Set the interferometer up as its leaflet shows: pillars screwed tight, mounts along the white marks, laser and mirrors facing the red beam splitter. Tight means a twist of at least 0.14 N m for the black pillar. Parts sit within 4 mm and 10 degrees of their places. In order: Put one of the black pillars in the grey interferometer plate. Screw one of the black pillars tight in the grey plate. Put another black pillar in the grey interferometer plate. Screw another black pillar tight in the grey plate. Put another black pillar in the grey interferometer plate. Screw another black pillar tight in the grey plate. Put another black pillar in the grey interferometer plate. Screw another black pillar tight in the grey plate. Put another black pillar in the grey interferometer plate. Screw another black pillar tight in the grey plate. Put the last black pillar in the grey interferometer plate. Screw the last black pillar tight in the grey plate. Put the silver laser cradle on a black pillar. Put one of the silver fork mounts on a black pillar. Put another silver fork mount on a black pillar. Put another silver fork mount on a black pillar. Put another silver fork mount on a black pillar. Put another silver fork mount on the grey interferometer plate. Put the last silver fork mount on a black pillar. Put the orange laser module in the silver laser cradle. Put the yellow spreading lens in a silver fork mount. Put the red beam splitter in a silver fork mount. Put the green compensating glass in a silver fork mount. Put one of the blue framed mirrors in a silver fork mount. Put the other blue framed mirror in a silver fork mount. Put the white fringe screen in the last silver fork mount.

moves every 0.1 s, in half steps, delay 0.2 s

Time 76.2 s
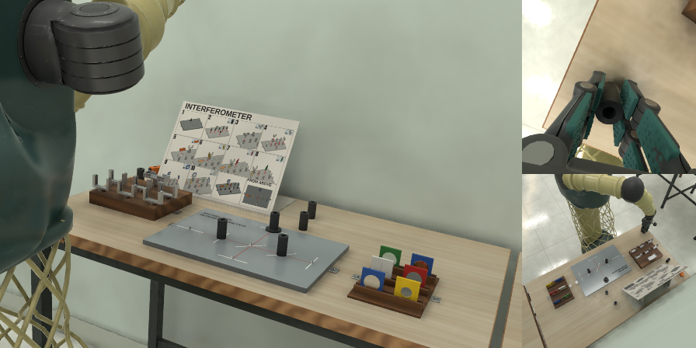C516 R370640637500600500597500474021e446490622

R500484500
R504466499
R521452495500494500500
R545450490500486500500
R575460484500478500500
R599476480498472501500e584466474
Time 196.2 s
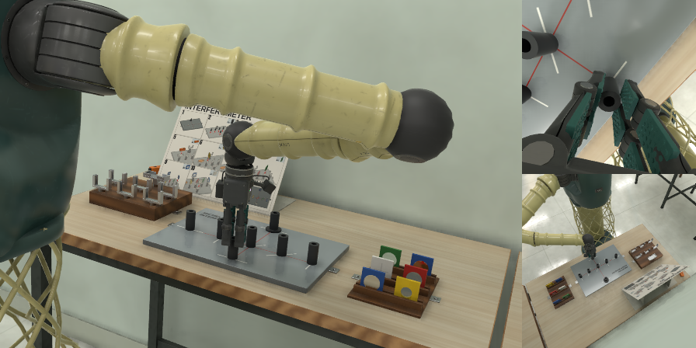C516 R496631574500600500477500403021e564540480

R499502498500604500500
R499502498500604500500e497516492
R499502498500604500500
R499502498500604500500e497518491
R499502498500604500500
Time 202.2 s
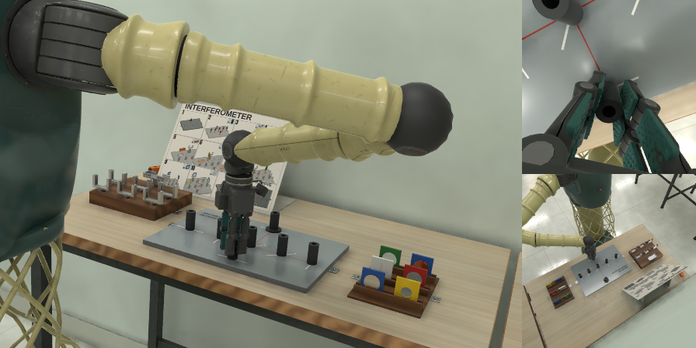C516 R496636574500600500518500402021e564539483

R499498498500604500500
R501498497500604500500e497516491
R501498497500604500500
R499498498500606500500e495518493
R499498498498606501500
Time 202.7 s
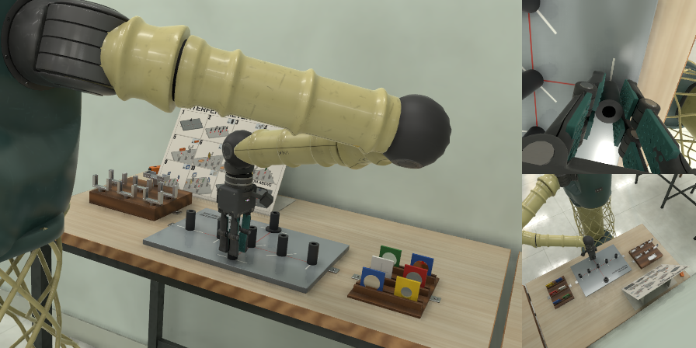C516 R496636574500600500428500431021e563543481

R499498498498604501500
R499498498500604500500e497516491
R499498498500604500500
R499498498498604501500e495518493
R499498498498604501500
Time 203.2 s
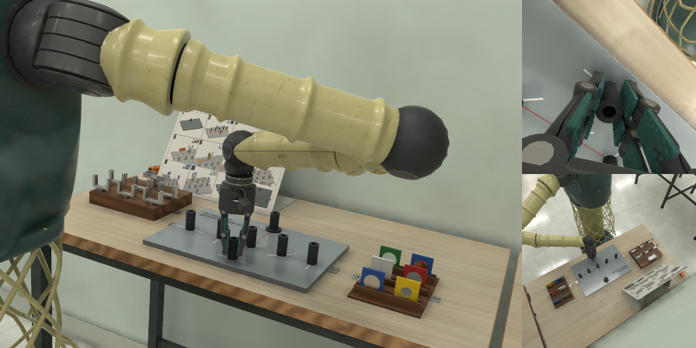C516 R496636574500600500403500524021e562547479

R499498498499604498500
R499498498499604498500e496516495
R499498498500604500500
R499498498500604500500e495516493
R499498498498604501500
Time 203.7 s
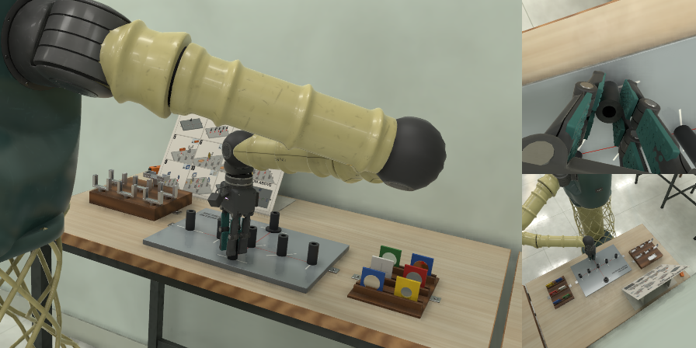C516 R496636574500600500458500591021e562551477

R500498500498604501500e495518493
R500498500500602500500
R499498498500572500500
R499498498500530500500
hold
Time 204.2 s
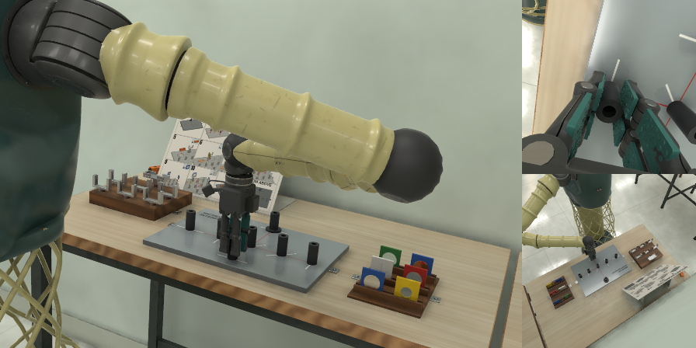C516 R496636574500600500554500584021e560555475

hold
R500498500500454500515
R500498500500410500513e502490506
R500498500500396500500
R497500499500396500500
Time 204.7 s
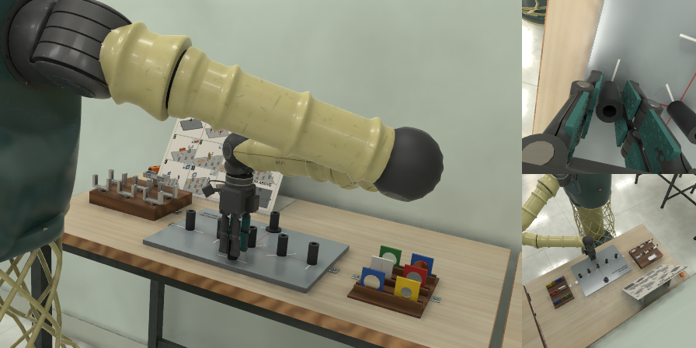C516 R496636574500600500536500593034e561554475

R498500501500396500500e503488508
R498498501500396500500
R500498500500396500500
R500498500500396500500e504486505
R498500501500398500500
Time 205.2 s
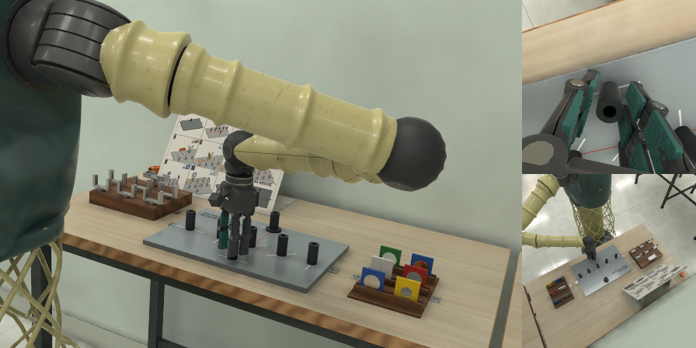C516 R496636574500600500433500574034e562549478

R498500501500398500500
R500498500500396500500e503486508
R500498500500396500500
R500500500500396500500e503488503
R500500500500396500500
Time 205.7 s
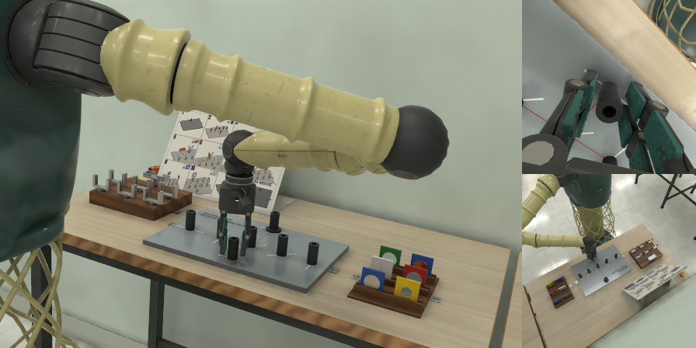C516 R496636574500600500401500484034e563546480

R500500500500396500500
R498498501500398500500e504484505
R498498501500398500500
R497500499500396500500e502488506
R500498500500396500500
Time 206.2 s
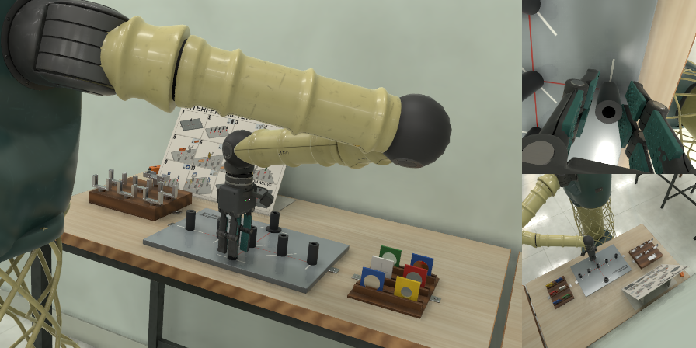C516 R496636574500600500451500413034e563542481

R500500500498396501500e503486508
R499498503500396500500
R498500501500396500500e501484510
R500498500500396500500
R500500500500398500500e501486508
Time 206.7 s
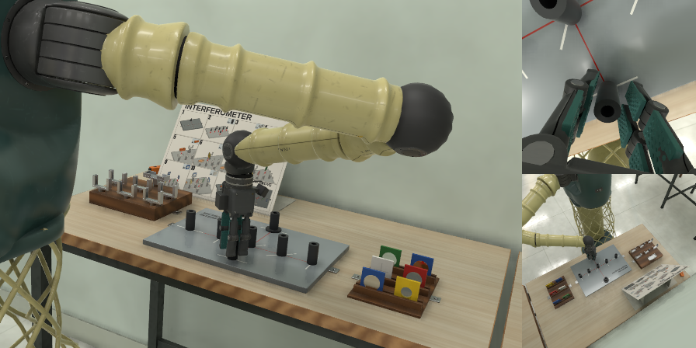C516 R496636574500600500547500412034e564538483

R498498501500402500478
R498500501500468500500
R500498500500552500500e498510494
R501500497499594498500
R501500497499604498500e499520490
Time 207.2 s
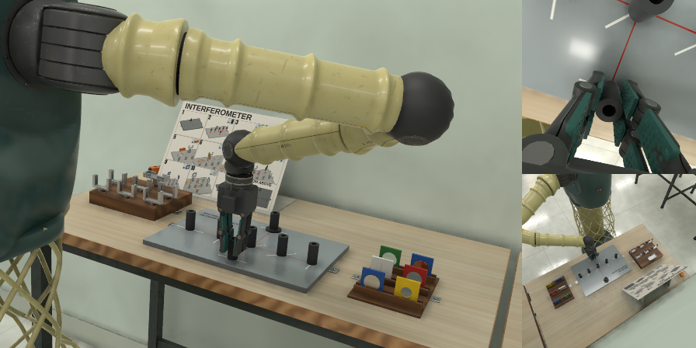C516 R496636574500600500584500446022e564535485

R502500499498608501500
R502500499498608501500
R501500497500606500500e498516488
R501500497500606500500
R501500497500606500500e495522491
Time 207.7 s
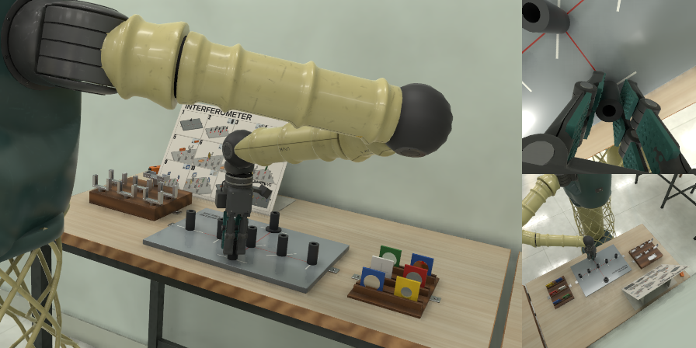C516 R496636574500600500510500401021e564538483

R501500497498606501500
R501500497500606500500
R501500497500606500500e497516491
R501500497498606501500
R499500498498606501500e497520491
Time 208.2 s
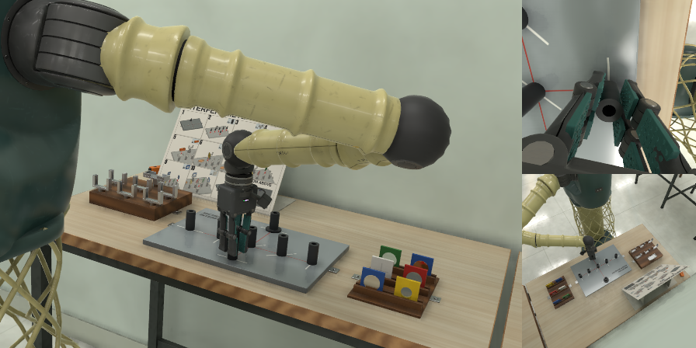C516 R496636574500600500422500437021e563543481

R499500498500604500500
R499500498500604500500
R499500498500606500500e497516491
R499500498500606500500
R499500498500604500500
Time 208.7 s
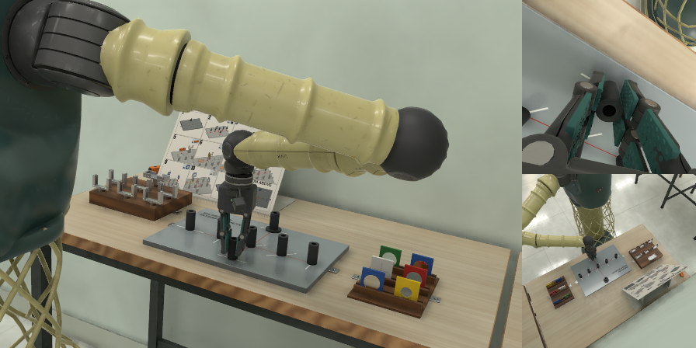C516 R496636574500600500409500541021e562548478

R499500498500604500500e497516491
R499500498500604500500
R499500498500604500500e495518491
R499500498500604500500
R499498498500604500500
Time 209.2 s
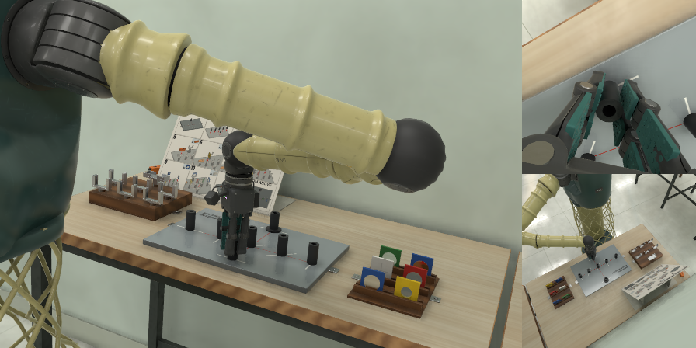C516 R496636574500600500475500597021e561551477

R500498500500604500500e495518493
R500498500500576500500
R500498500500534500500
hold
hold
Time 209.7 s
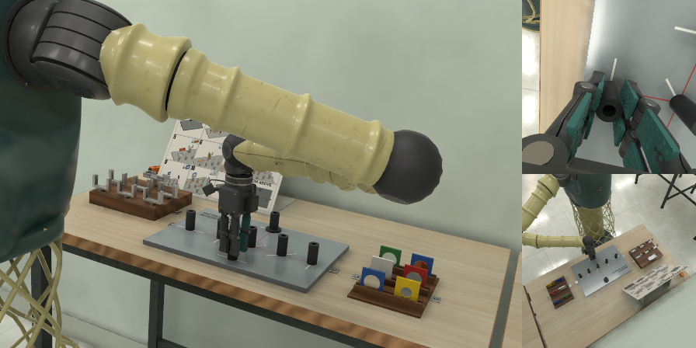C516 R496636574500600500556500583021e560556475

R500498500500456500514
R500498500500412500513e503488503
R500498500500396500500
R497500499500394500500
R497500499500396500500e503486508
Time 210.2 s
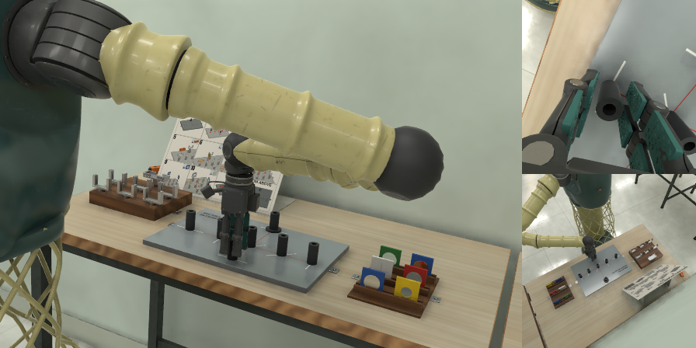C516 R496636574500600500507500600035e561553476

R498500501500398500500
R500498500500396500500e503486508
R500498500500396500500
R500500500500396500500e503486508
R498500501500396500500
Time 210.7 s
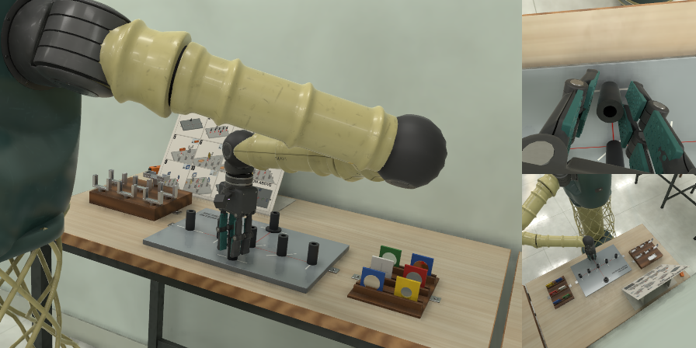C516 R496636574500600500420500559035e562549478

R498500501500396500500e502490506
R500498500500398500500
R500500500500398500500
R500498500500396500500e503484508
R500498500500396500500
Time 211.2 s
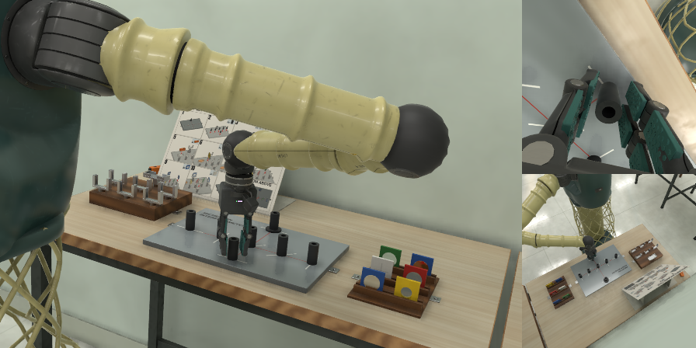C516 R496636574500600500406500465035e563545480

R500500500500396500500e501488508
R498498501500398500500
R497500499500398500500e501488508
R500498500500396500500
R500500500498396501500e501486510
